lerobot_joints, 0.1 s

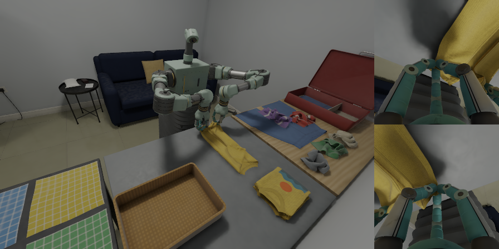R joints 98 26 -100 131 -118 94 47, 346 -72 849, 0 3 -100, -87 -48 -1, 3, tips 0 -8 146, 5 5 147, -11 7 145. L joints 101 27 -104 130 -115 89 45, 351 78 848, 0 -2 -100, 86 -51 1, 2, tips 0 7 146, 7 -6 148, -9 -7 145. Torso joints 265. Base. Camera 946 -623 1492, -64 47 -61, 54 84 8
{"right_j1.pos": 98.2, "right_j2.pos": 26.5, "right_j3.pos": -100.3, "right_j4.pos": 131.1, "right_j5.pos": -117.5, "right_j6.pos": 93.9, "right_j7.pos": 46.8, "right_grip.pos": 2, "right_thumb_x.pos": 0.0, "right_thumb_y.pos": -7.7, "right_thumb_z.pos": 145.9, "right_index_x.pos": 4.7, "right_index_y.pos": 5.2, "right_index_z.pos": 147.1, "right_middle_x.pos": -10.7, "right_middle_y.pos": 7.5, "right_middle_z.pos": 144.6, "left_j1.pos": 101.3, "left_j2.pos": 26.7, "left_j3.pos": -104.3, "left_j4.pos": 130.3, "left_j5.pos": -114.7, "left_j6.pos": 89.5, "left_j7.pos": 44.9, "left_grip.pos": 2, "left_thumb_x.pos": 0.0, "left_thumb_y.pos": 6.6, "left_thumb_z.pos": 146.4, "left_index_x.pos": 6.6, "left_index_y.pos": -6.2, "left_index_z.pos": 147.6, "left_middle_x.pos": -9.1, "left_middle_y.pos": -7.1, "left_middle_z.pos": 145.0, "t1.pos": 265.2, "forward.pos": 0.0, "left.pos": 0.0, "turn_left.pos": 0.0}

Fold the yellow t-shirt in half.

{"right_j1.pos": 98.8, "right_j2.pos": 26.7, "right_j3.pos": -100.0, "right_j4.pos": 130.1, "right_j5.pos": -116.6, "right_j6.pos": 94.1, "right_j7.pos": 45.4, "right_grip.pos": 25, "right_thumb_x.pos": 0.0, "right_thumb_y.pos": 20.9, "right_thumb_z.pos": 125.1, "right_index_x.pos": -29.1, "right_index_y.pos": -16.6, "right_index_z.pos": 111.3, "right_middle_x.pos": 20.0, "right_middle_y.pos": -11.3, "right_middle_z.pos": 117.8, "left_j1.pos": 102.1, "left_j2.pos": 27.0, "left_j3.pos": -104.0, "left_j4.pos": 129.3, "left_j5.pos": -113.6, "left_j6.pos": 89.7, "left_j7.pos": 43.4, "left_grip.pos": 28, "left_thumb_x.pos": 0.0, "left_thumb_y.pos": -23.1, "left_thumb_z.pos": 124.9, "left_index_x.pos": -29.6, "left_index_y.pos": 17.1, "left_index_z.pos": 111.1, "left_middle_x.pos": 22.9, "left_middle_y.pos": 13.1, "left_middle_z.pos": 116.0, "t1.pos": 265.2, "forward.pos": 0.1, "left.pos": -0.1, "turn_left.pos": 0.0}
